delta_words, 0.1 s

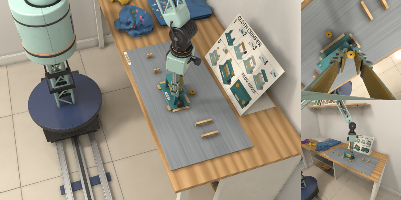R 141 1257 1080, 0 100 0, -43 0 -90, 25. Base. Camera 1385, 1 78 63, 100 -2 0

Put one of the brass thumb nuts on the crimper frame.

R down 2 ccw 1 open 15 B500500500
